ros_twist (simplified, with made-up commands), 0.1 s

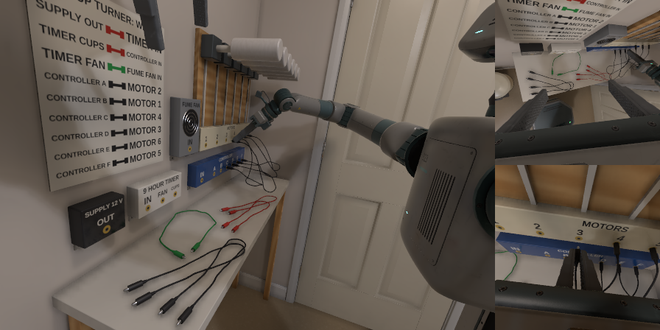R 702 -404 257, 71 0 -70, 0 -100 0, 11. L 593 162 515, 18 -49 -85, 0 -87 50, 128. Base. Camera 336 510 403, 31 -92 -25, -93 -34 10

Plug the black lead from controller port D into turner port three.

right_twist: {linear: {x: 0.027, y: 0.000, z: -0.001}, angular: {x: 0.00, y: 0.00, z: 0.00}}
right_gripper: {position: 0.000}
left_twist: {linear: {x: 0.004, y: 0.001, z: -0.002}, angular: {x: 0.00, y: 0.00, z: 0.00}}
left_gripper: {position: 0.128}
cmd_vel: {linear: {x: 0.000, y: 0.000}, angular: {z: 0.00}}
